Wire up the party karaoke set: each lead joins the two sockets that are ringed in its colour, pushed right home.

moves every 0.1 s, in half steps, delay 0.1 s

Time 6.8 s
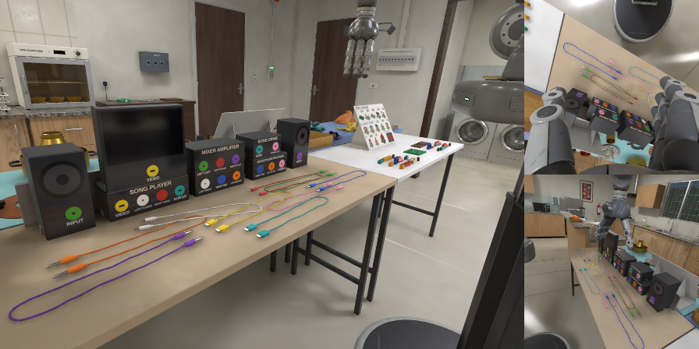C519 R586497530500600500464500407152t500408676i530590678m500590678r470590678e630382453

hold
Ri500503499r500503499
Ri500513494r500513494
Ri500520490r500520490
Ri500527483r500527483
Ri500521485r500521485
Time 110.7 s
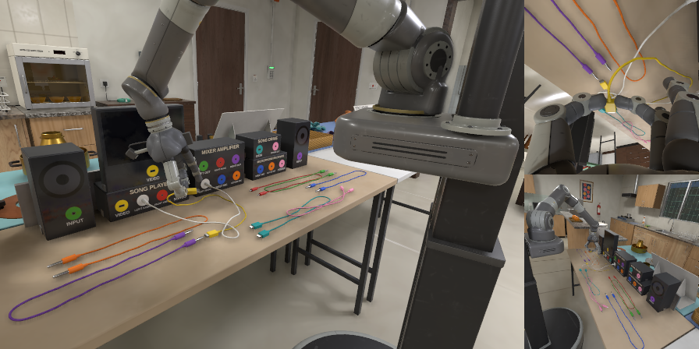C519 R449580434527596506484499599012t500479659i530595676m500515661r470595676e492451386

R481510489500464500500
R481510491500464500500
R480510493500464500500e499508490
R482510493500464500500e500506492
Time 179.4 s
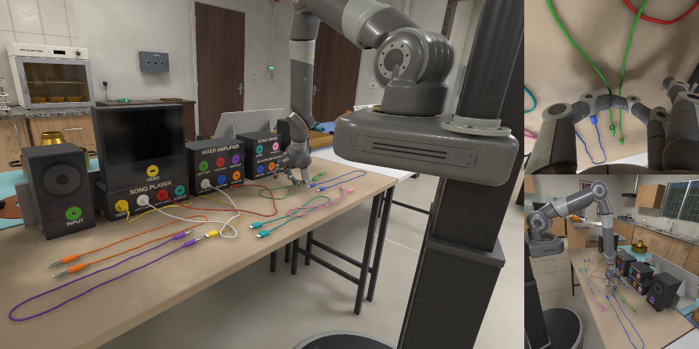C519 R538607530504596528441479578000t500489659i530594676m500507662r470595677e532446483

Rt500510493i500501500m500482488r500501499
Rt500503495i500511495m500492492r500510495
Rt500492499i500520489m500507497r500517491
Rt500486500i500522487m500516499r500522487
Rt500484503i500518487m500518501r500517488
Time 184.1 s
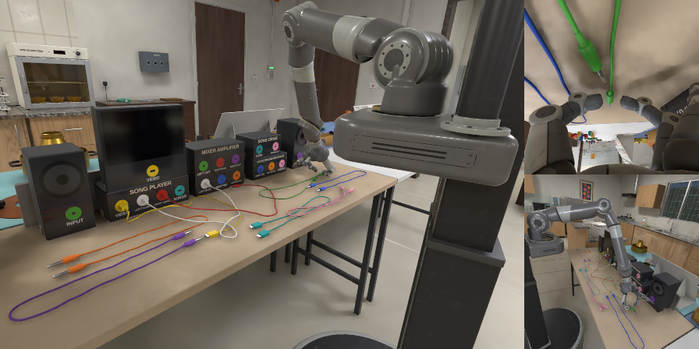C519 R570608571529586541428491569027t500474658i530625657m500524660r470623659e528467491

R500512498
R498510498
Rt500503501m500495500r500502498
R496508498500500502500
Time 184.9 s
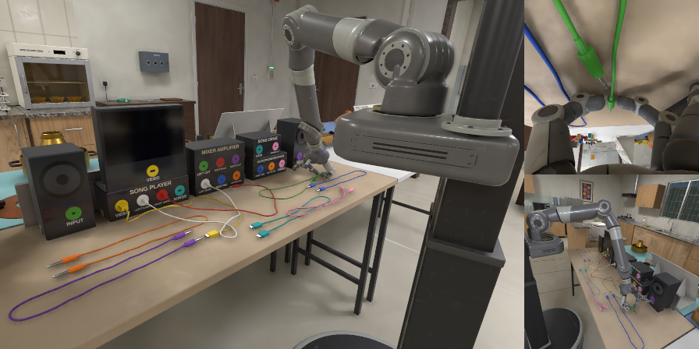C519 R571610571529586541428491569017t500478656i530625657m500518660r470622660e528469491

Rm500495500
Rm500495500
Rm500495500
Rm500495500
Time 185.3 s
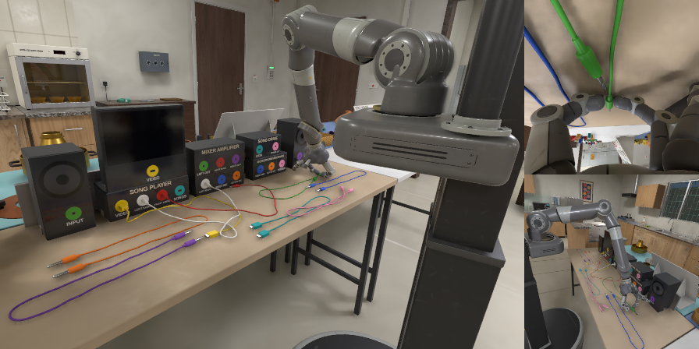C519 R571610571529586541428491569012t500477656i530625657m500512660r470622660e528469491

Rt500503501i500499501m500497498
Rt500511497i500496504m500485490r500500499
Rt500517493i500493506m500478483r500497503
Rt500515493i500493506m500479485r500495504
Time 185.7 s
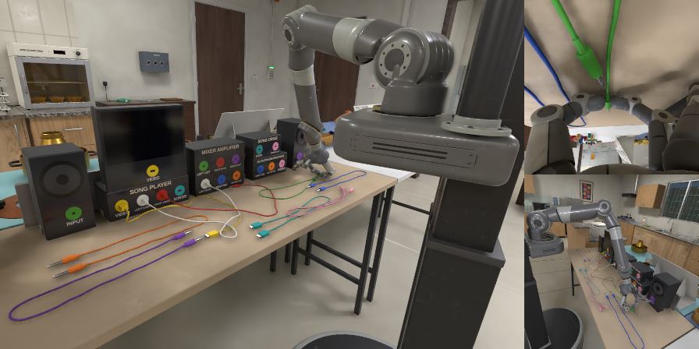C519 R571610571529586541428491569007t500478656i530624658m500509660r470621661e528469491

Rt500516493i500492506m500476484r500496503
Rt500516492i500492506m500476483r500496503
Rt500517492m500475482r500495503
Rt500517491i500492506m500474481r500495503
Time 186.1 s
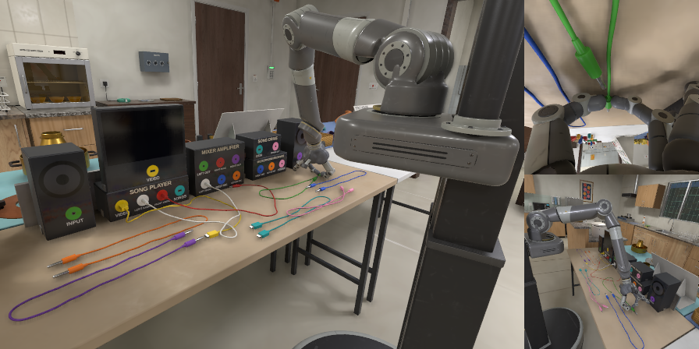C519 R570610571528586542428490569006t500479657i530620661m500509660r470615665e528468491

Rm500473480r500495503
R500504500t500518490r500493504
R500496500i500492506m500472479r500493504
R502484498m500471478r500493504
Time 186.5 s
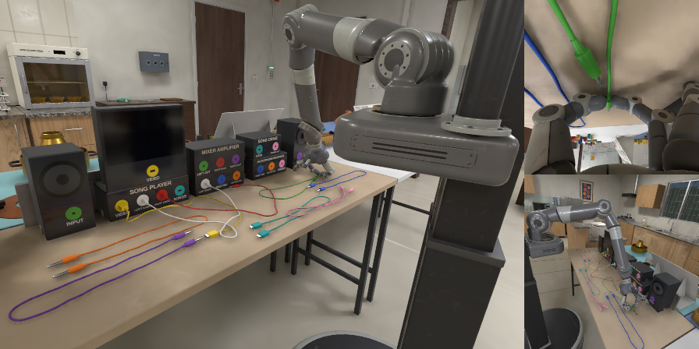C519 R570609571528586542428490569006t500480657i530618662m500509661r470606670e529468491

R502470498t500518489i500492506m500471477r500494503
R500460500i500492505r500495503
R500452500t500515491i500492505m500475481r500493503
R500456500t500512493i500492505m500479485r500492504
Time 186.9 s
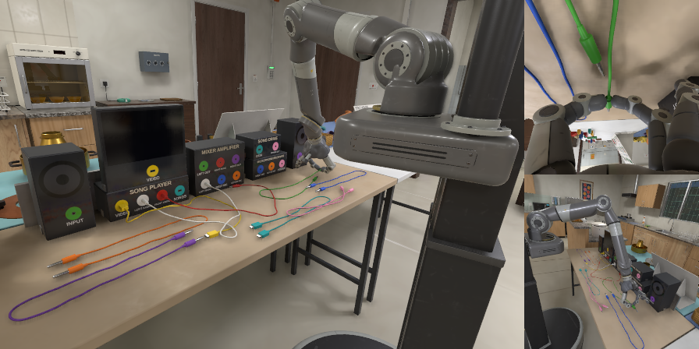C519 R570603571529586542428491569006t500480657i530608669m500509661r470599674e529463490

R500468500t500510495i500492505m500483489
R500482500i500492504r500497501
Ri500495502r500500499
hold
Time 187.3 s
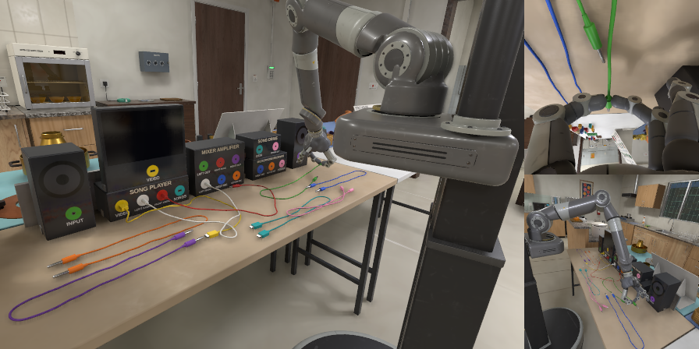C519 R570596571529586542428491569006t500480658i530598675m500509661r470592677e530457488

Ri500497501r500502499
hold
R498492498
R494480492
R481464479498496498500
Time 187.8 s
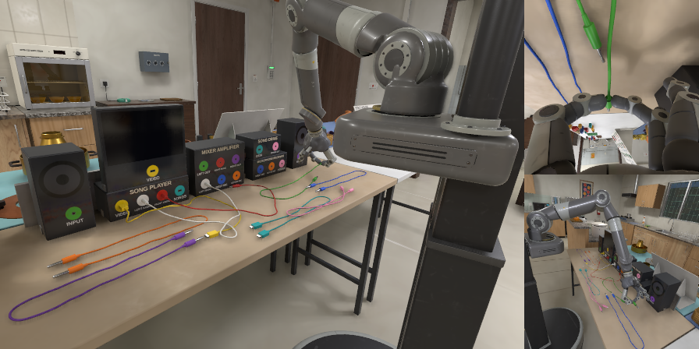C519 R570596571529586542428491569006t500480658i530595676m500509661r470594676e530456488

R460450458494490494500
R443446441494486492500t500511494m500482488
R434452432493484490500t500514492m500478485
R430462426491482488500t500516491m500475482
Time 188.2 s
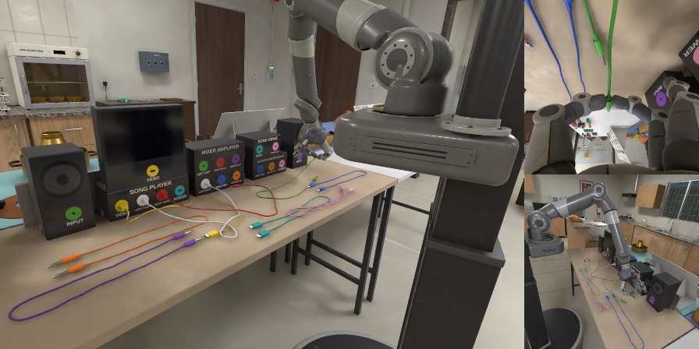C519 R562586562528587541423495564006t500480658i530595676m500509661r470594676e525446478

R428470426491482488500t500518489m500472479
R428474426491482488500t500519488m500470476
R426478424493482488500t500521486m500467472
R426482424493482488500
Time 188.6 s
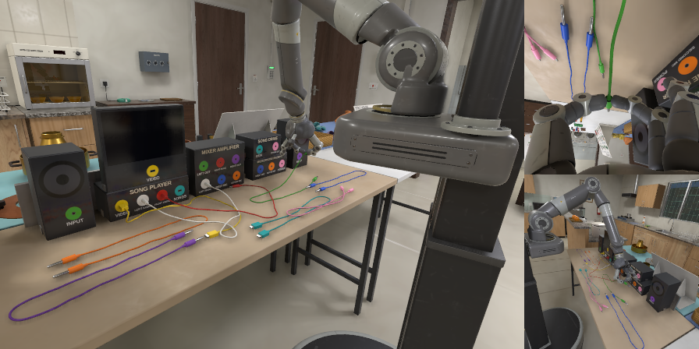C519 R546578546530587540415505552006t500480658i530595676m500509661r470594676e514438461

R424484424495484490500t500523485m500465471
R426486426495484490500
R426490424495482490500
R424492424496480492500
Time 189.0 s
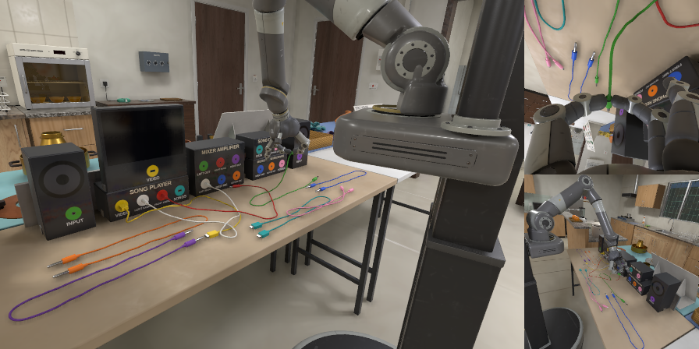C519 R529574529531586541409513540006t500481658i530595676m500509662r470594676e505435442

R424492424498482492500t500522486m500466473
R424494424498482492500t500520487i500499501m500469476r500499501
R424498424498482494500m500468475
R424498426498482494500m500469475
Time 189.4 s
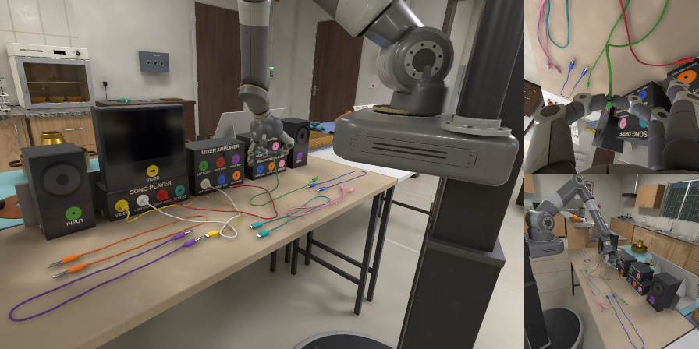C519 R512573512529585544405520525005t500481658i530595676m500509662r470594676e501434424

R424500426498480494500t500517490i500496501m500473480r500495502
R422502424500480496500t500513492i500496501m500478485r500495502
R424502424500482498500t500512493m500480487r500498501
R424504426500482498500i500501500r500502499
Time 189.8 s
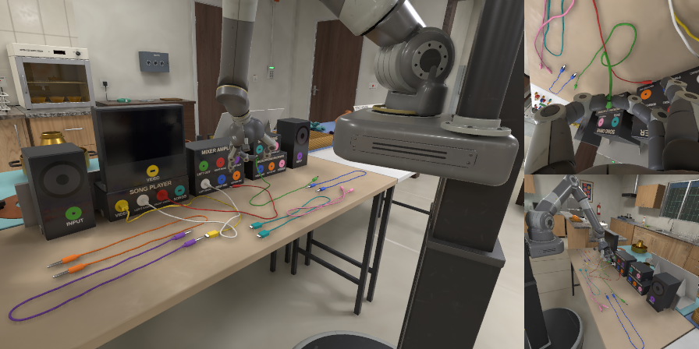C519 R495572495526584548403523511005t500481658i530591678m500509662r470590678e499434409

R424504428500480500500i500503499
R422506426498480500500
R422508426498480502500i500502499r500502499
R424508428500480504500
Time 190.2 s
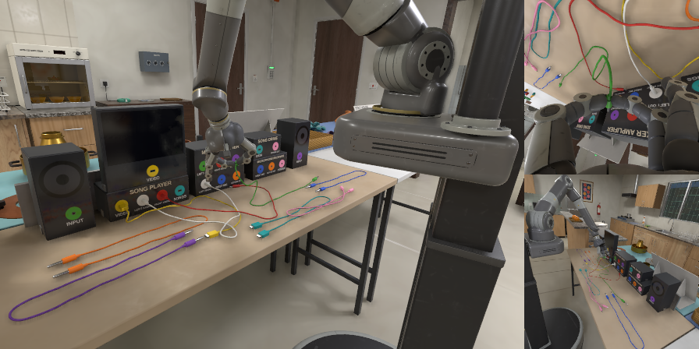C519 R477573478519584551403524496006t500481658i530592677m500509662r470592677e499435397

R424508428500480504500e501516452
R424510428498482504500e500518458
R422514428498480504500
R422514428498480506500
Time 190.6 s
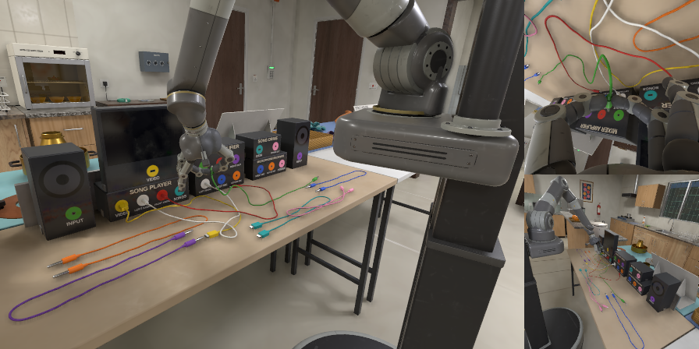C519 R462575464510584553404522483006t500481658i530594677m500509662r470593677e500439387

R422514430496480508500
R422516430496480508500m500481487r500501500
R422518432496480508500t500513492i500501500m500479486
R422518432496480508500
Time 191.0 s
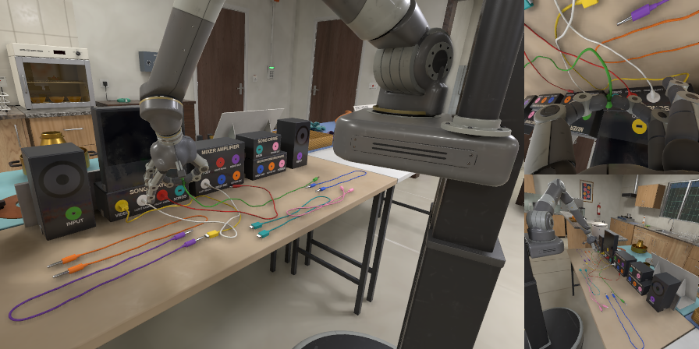C519 R442579446497586552407517467006t500481658i530594677m500509662r470594677e499443380

R422520432497478510500
R422522434495478510500t500514491m500477484
R420524436493480510500t500516490m500474482
R420526438493480510500t500518488m500471478
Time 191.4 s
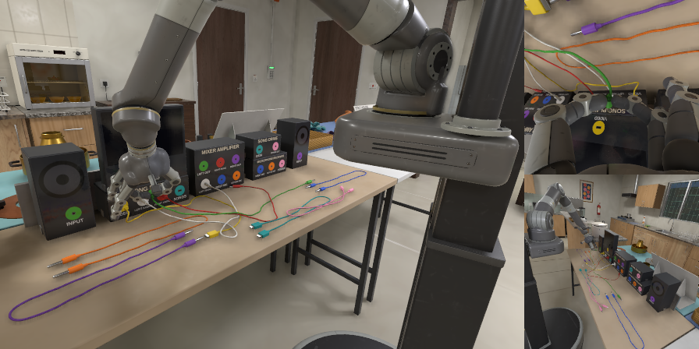C519 R424583431484586548413510452006t500481658i530595677m500509662r470594677e497449377

R418528441493480510500t500520486m500469475
R417532445493480510500t500522485m500466472
R417536451493478510500t500523484m500465470
R424534462493482510500
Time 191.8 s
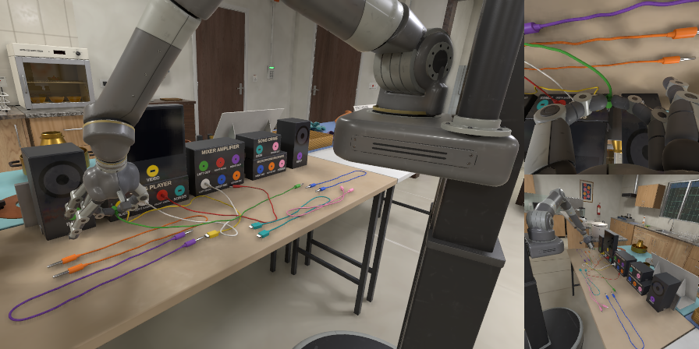C519 R405590417471587540420502440005t500481658i530595677m500509662r470594677e492458377

R437530478494488508500
R454522495496492504500
R470514508
R481504515498498502500
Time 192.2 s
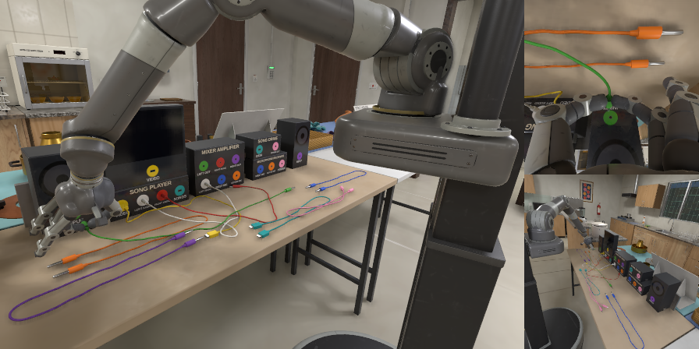C519 R391597411464587534427496432005t500481658i530595677m500509662r470594677e487468381

R487500515t500520486i500498500m500468475r500498500
R491500511t500517489i500495502m500473480r500495502
R496500506t500514491i500494502m500477484r500494502
Rt500512493i500497501m500481488r500497501
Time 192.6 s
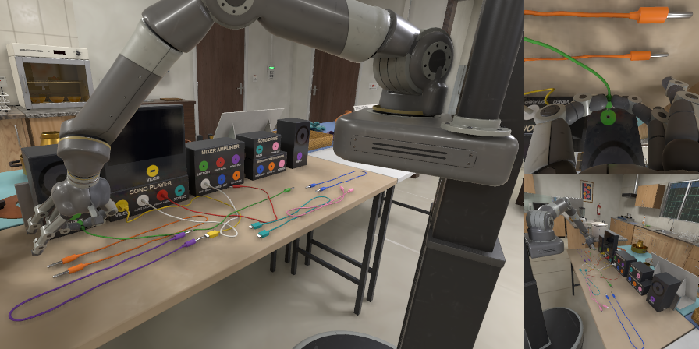C519 R388598414463587533427495432005t500481658i530592677m500509662r470592677e486470384

Ri500501500r500501500
Ri500503499r500504499
hold
Ri500502499r500502499
R498500502
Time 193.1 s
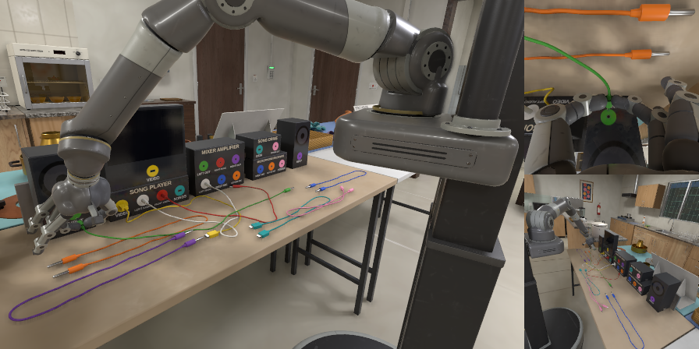C519 R387597414463587533427495431005t500481658i530592678m500509662r470593677e486470384

hold
hold
hold
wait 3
R496496504
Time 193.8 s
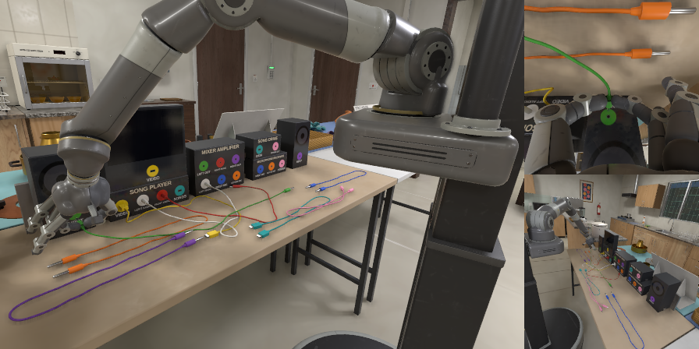C519 R387598414463587533427495431005t500481658i530593677m500509662r470593677e485471385

R493494510500498500500i500501499r500501499
R489494515500496500500
R485494517
R487496515
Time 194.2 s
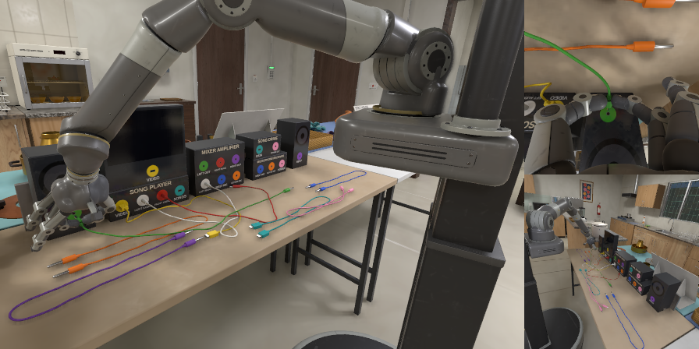C519 R385596416462587532429495430005t500481658i530594676m500509662r470594676e485470387

R491498511
R494500506
R496500504
R496500506
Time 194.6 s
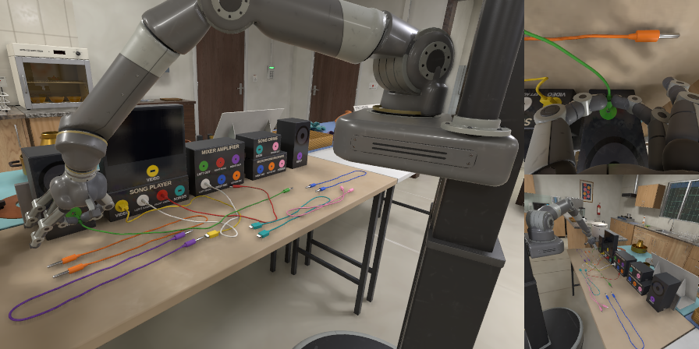C519 R383596418462587532429495430005t500481658i530594676m500509662r470594676e484472389

R494498506
R492498506
R494500508
R494500508
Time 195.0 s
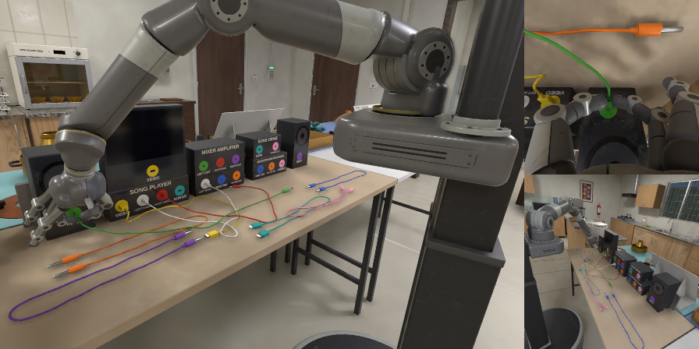C519 R382596420462587532429495430005t500481658i530594676m500509662r470594676e483472391

R492498506500498500500
R492498508500496500500
R495500510500496500500t500514491m500478485
R496500508t500516489m500475482
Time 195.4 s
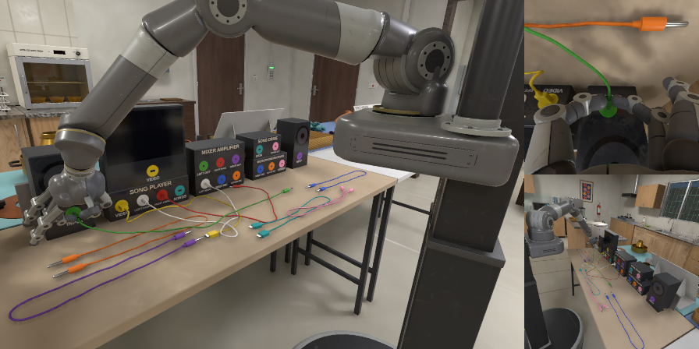C519 R381596421462587532430495429005t500481658i530594676m500509662r470594676e483473393

R498498504500498500500t500518488m500472479
Rt500520486m500469475
Rt500522484m500466472
Rt500523484m500465471
hold
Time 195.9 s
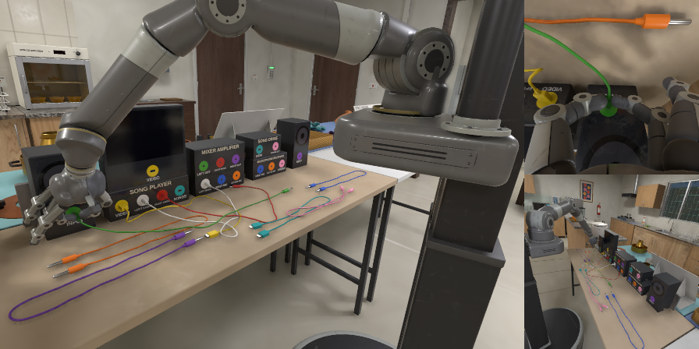C519 R380596422462587531431495428006t500481658i530594676m500509662r470594676e483473394

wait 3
R500500500t500520487m500469476
Rt500509495m500485492
Rt500499500m500500501
R502500500t500498500m500502500
R504502498500496500500t500497500m500504500
R508508494502492500500t500495500m500505500
R506510494502492500500t500495500i500513494m500510499r500513494
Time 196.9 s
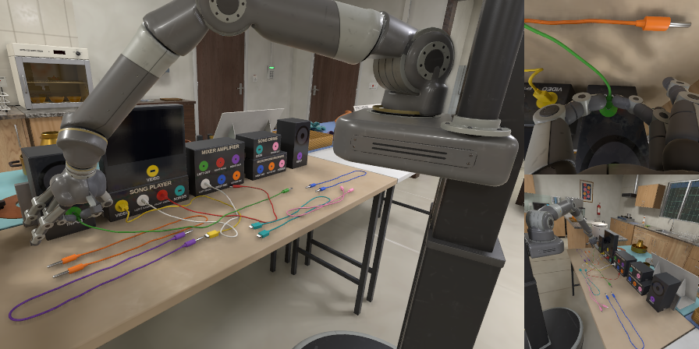C519 R381596422461587531432495427008t500479658i530594676m500511662r470594676e483472394

R504510496502492500500t500499499i500520489m500507498r500520489
R502506498t500502499
R502502500i500516489m500501499r500515489
Ri500512491r500512491
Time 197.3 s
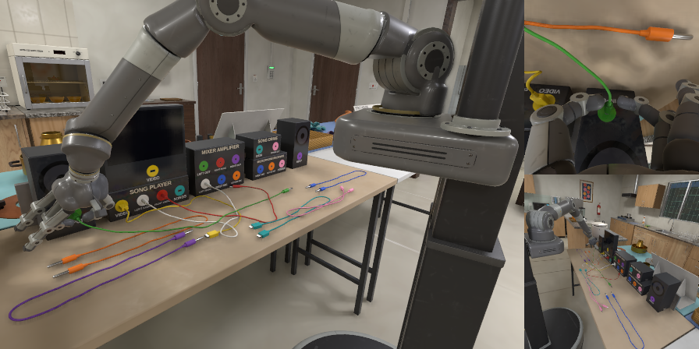C519 R382598421460587530435496424019t500476658i530611667m500519661r470611667e483473393

Rt500505500i500510492m500495499r500510492
Rm500495500r500506495
Rt500504500m500495500
Rt500504500m500495500
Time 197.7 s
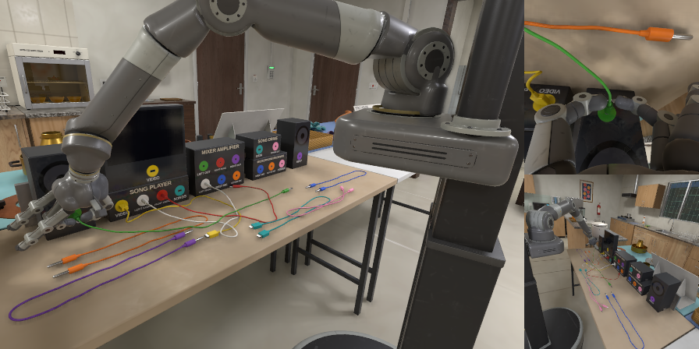C519 R382598421460587530435496424011t500481658i530624657m500515660r470624657e483472393

Rm500495500
Rt500498500m500495500
Rm500495500
Rt500504498i500499501m500494497r500499501
